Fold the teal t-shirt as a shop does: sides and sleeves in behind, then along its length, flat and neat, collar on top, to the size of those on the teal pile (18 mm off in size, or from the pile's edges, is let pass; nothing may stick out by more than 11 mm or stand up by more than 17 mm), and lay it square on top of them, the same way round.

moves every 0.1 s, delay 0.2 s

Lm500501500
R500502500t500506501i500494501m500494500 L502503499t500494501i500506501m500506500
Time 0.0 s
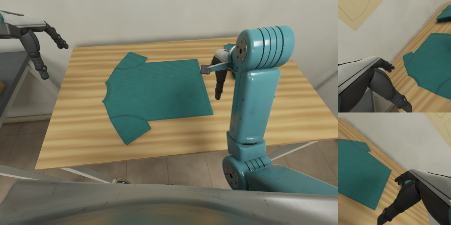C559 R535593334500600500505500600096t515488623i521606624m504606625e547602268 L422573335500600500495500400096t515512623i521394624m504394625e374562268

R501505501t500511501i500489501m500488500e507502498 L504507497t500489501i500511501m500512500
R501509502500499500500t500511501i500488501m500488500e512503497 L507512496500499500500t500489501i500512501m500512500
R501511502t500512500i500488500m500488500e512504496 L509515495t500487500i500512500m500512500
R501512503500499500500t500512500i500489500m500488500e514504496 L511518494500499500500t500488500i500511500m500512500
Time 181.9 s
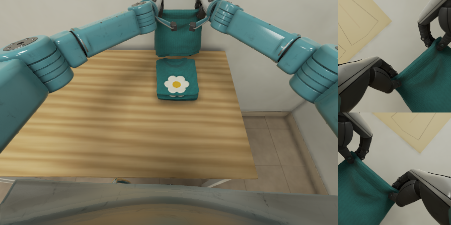C559 R528584412489578561492438578002t517542622i522559625m504559625e575557303 L490584412509578562495562422002t518458623i522441626m503443626e434557310

R500504484 L500505484502500500500
R500505484501500500500 L500505484502500500500
R500505484502500500500 L499505484502500500500
R500507483502500501500 L500507484
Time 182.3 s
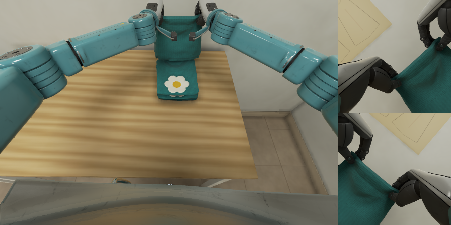C559 R528586406489577563492436576002t517542622i522559625m504559625e581561300 L490587406509576564495564424002t518458623i521441626m503443626e429561309

R500509484502500501500 L500509483501500500500
R500511484502500500500 L500510483502500500500
R499512484 L499512484502500500500e492508495
R500512484502500500500 L500513484502500500500
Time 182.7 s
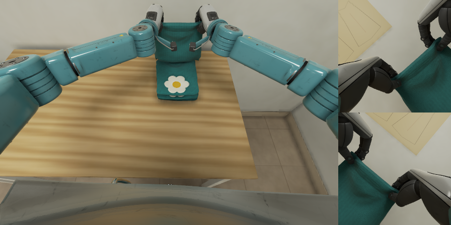C559 R528589399489575566493434574002t517542622i522559625m504559625e586566296 L490589399509575566495566425002t518458623i521441626m503443626e424565306

R500513484502500500500 L500513484502500500500
R500514484502500500500e507511491 L500514484502500500500
R500514484502500500500e506510491 L500514484502500500500
R500515485502500500500e505512490 L500515485502500500500
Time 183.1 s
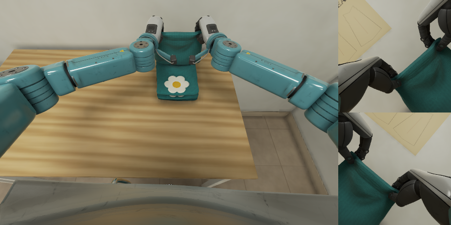C559 R528594392489573568493432573002t517542622i522559625m504559625e589571292 L490595392509573568495569427002t518458623i521441626m503443626e421569304

R500516485503500500500e503513489 L500515485503500500500
R500517485 L500517485
R500516485502500500500 L500516486502500500500
R500516486503500500500 L500516486503500500500
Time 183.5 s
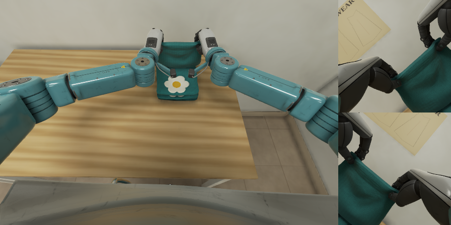C559 R527601385489570570493429570002t517542622i522559625m504559625e591576288 L490601385509570570495571430002t518458623i521441627m503443626e419574300

R500516486503500500500 L500517486
R500516486502500500500 L500517486502500500500
R499516487502500500500 L500516487503500500500e500508494
R500516488502500500500 L500516487503500500500
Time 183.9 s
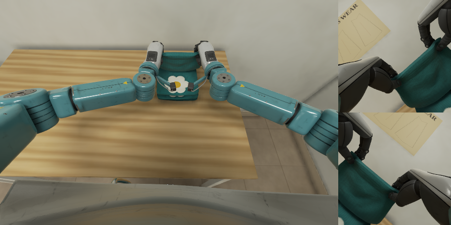C559 R528608379489568573493427567002t517542622i522559625m504559625e592582283 L490608379509568573495573432002t518458623i521440627m503442626e418579297

R500516488502500500500 L500516488502499500500
R500515488503500500500 L501516488502500500500
R500515488m501486493e501507493 L500515488502500501500
R500515488502500500500 L499514488502500500500
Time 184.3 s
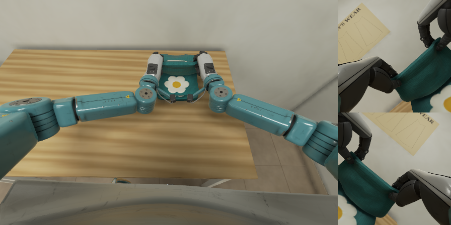C559 R528615374489566575493425565002t517542622i522559625m504559625e592587278 L490615373509565575495576435002t518458623i521440627m503442626e419583294

R500514489503500500500 L500514489503500500500
R500514489 L500514489
R500513490502500500500 L500513489502500500500
R500512490502500500500 L500512490502500500500
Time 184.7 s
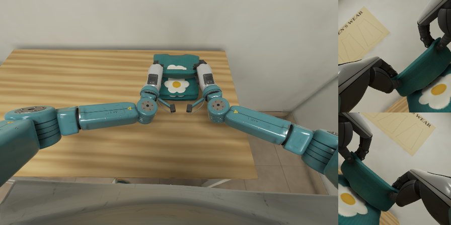C559 R527620369489563577493422563002t517543622i522559625m504559625e592590275 L489620369509563577495577437002t518458623i521440627m503442626e419587290

R500511490502500500500 L500511491502500500500e503504497
R500510491502500500500 L500510491502500500500
R500509491502500500500 L500509491502500500500
R500508491 L500508491m502515492
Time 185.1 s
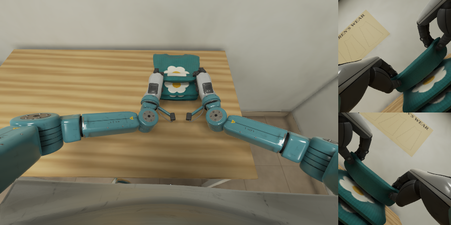C559 R527626364489560579493420560002t517543622i522559626m504560625e591593271 L490626364509560579495580440002t518458623i521440627m503442626e420590288

R500507492501500500500 L500507492501500500500
R500506493 L500506492502499500500
R499506493501500500500 L500505493
R500504493 L500505494501500500500
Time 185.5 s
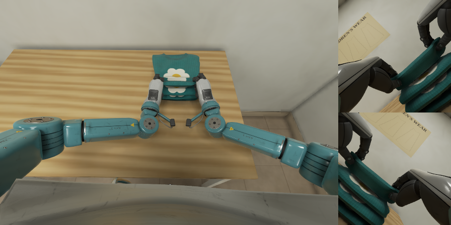C559 R528629361489559580493419558002t517543622i522559626m504560625e591594269 L489629360509559580495581441002t518458623i521440627m506442626e420592286

R500503494501500500500 L500504494
R500502496
hold
hold
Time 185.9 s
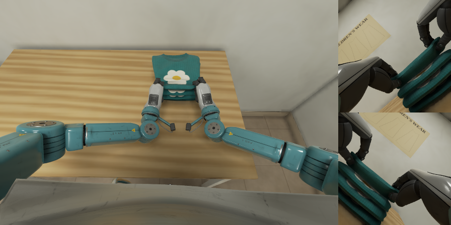C559 R527631358489558581493418557002t517543622i522559626m504560625e591596267 L490631358509557582495582443002t518458623i521440627m507442626e421593284

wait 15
R500500501t503527486i498475489m501487494 L500499501t502470484i498528487m498513494
R500499501t501512495i498486495m501493497 L500498502t499485493i499517493m498507496
R500498501t499495501i500498499m500500499 L500497502t497504500i500502498m498498499
R500497501t499491503i501501500m500501500 L500497502t497507502i500501499m499499500
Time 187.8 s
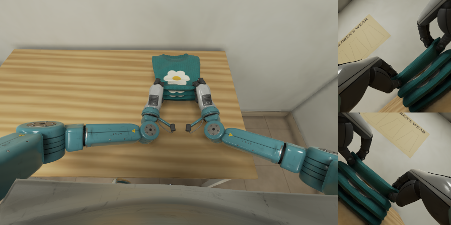C559 R527631358489558581493418557002t517543622i521560626m504560625e591596267 L490631358509557582495582443002t518458623i521440627m507442626e421593284

R500497501t499486503i501505500m500506500 L500498501t497513502i499495499m499494500
R500498501t499490502i500504500m500503500 L500498500t497509501i499497499m499497499
R500498499t499489500i500507500m500506500 L500498499t498512500i500492499m500493499
R499498498t500499500i500501500m500501500 L500498498t500501500i500499500m500499500
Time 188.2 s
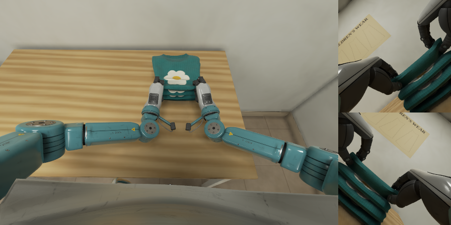C559 R527630358489558581493418557012t515534624i521561626m504561625e591595268 L490630358509557582495582443011t516465624i521440626m504440626e421593285

R499499496t500496500i500505500m500505500 L500498495t501504500i500494501m500494501
R500500494t501500500i500501500m500502500e503498500 L500499493t501501500i500497501m500497501
R500500492t500495500i500506500m500506500 L500500492t501505500i500493500m500493500
R500500491t500500499i500501500m500501500 L501501491t500501500i500499500m500499500
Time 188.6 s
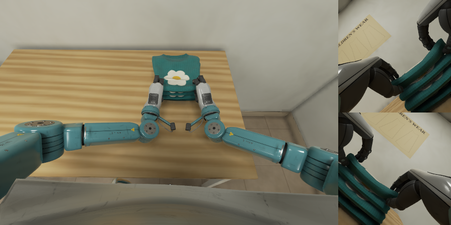C559 R527630358489557581493418557024t515526625i521565626m504565625e591595267 L490630358508557582495582443024t514473625i521435625m504435625e420593285

R500502488t500495500i500506500m500505500 L500502489t500505500i500495500m500495500
R500501486i500504500 L500502486i500497500m500497500
R499500485t500496500 L500501485e497501497
R500500486 L499499486
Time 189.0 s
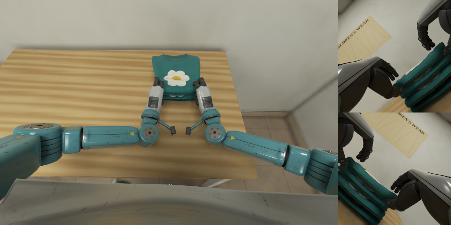C559 R527630354489558581493418557030t515524624i521569626m504570625e593595266 L490630354509557582495582443031t515476625i521430625m504430626e419594283

R505498491499500500500 L495496491499501500500
R509493496498500500500 L491494495498501501500
R512490498497500500500 L488491497497502501500
R515489498496500499500 L485490498496502501500
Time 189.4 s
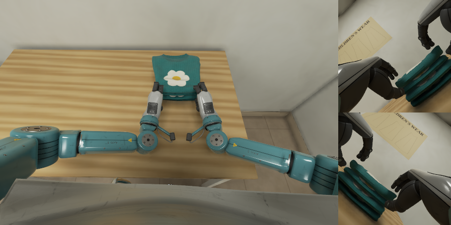C559 R528630348489558581493418557038t515520624i521573626m504573625e595596263 L489629348509558581495582442038t515480625i521427625m504427626e416594282

R516488498495499499500 L483489499495503501500
R516488499494499499500 L483489501494503501500
R516490502493497499500 L483490505493505502500
R515492507492494498500 L482491510492507502500e474475505
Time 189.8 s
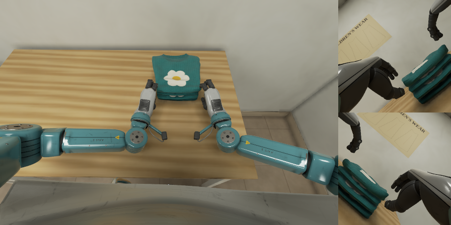C559 R533626347489562578492421561038t515520624i521573626m504573625e603591261 L484626347510562578492579439038t515480625i521427625m504427626e407590281

R515492516492491498500 L483491518492509502500e475471508
R516492525491490498500 L485492525491510502500
R516494532491490497500e511472519 L486494531491510503500
R514494534491490497500e506472522 L487494534491510503500
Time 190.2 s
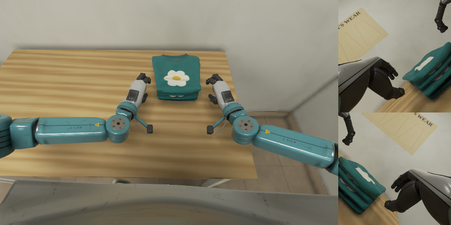C559 R540622350485571569484430569038t515520624i521573626m504573625e611583262 L476622351516571569483570431038t515480625i521427625m504427626e397580283

R512496533492490498500e501476522 L489496533491510503500
R510498531493490498500 L491498531492510502500
R508499529494491498500 L492499528494509502500
R506500527495492498500 L493500526495508502500
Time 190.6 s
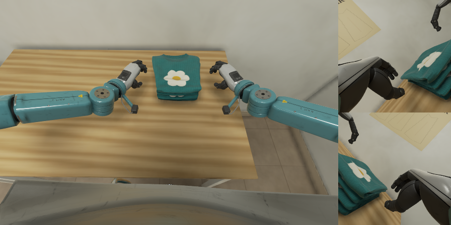C559 R546620363478580556471440574038t515520624i521573626m504573625e614572271 L470620364522580555469560426038t515480625i521427625m504427626e392569288

R505501525496493498500 L494501525496507502500
R505501523497494498500 L496502523497507502500
R505502520497495498500 L497502520497506502500
R504503518497495498500 L497502518497505502500
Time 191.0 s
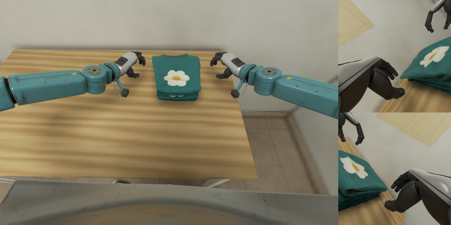C559 R549620375474585547459447574038t515520624i521573626m504573625e610565280 L467620375526585546458553426038t515480625i521427625m504427626e394563292

R503503515498496499500 L498502516498504501500
R502502512498497499500 L499503512499503501500
L499501507
R500500502
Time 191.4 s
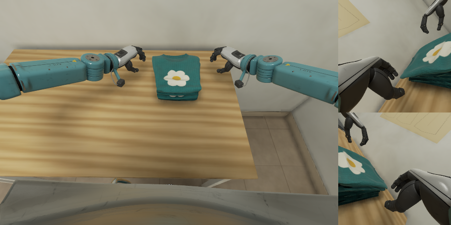C559 R550621382473587541453451573038t515520624i521573626m504573625e604563286 L466621383527587540451549428038t515480625i521427625m504427626e398561297

L500500500500500500500
R500500500
L500500500
R500499500
Re503500500 Le498497502
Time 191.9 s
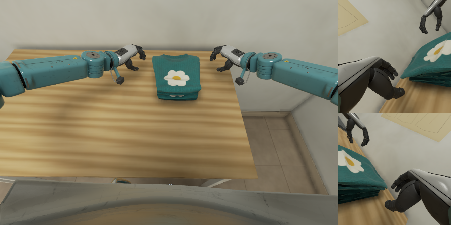C559 R551621384473588540452452573038t515520624i521573626m504573625e603562288 L466621385527588540450548428038t515480625i521427625m504427626e400561298

Re505501501 L500499500e496497504
Re507500502 Le495498504
Re507499503 L500499500e494498504
R500498500e508499503 Le494499504
